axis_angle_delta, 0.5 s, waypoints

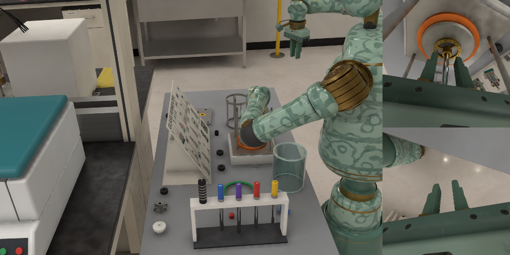R 389 -369 341, 0 0 -100, 88 -48 0, 22. L 447 -56 103, 23 -26 -94, 76 65 1, 32. Base. Camera -157 1298 982, 48 -72 -50, -85 -53 -6

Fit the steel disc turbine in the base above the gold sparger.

right position: 0.0 0.0 0.0
left position: 1.0 3.0 16.1; rotation: 0.09 0.12 0.99 15.4
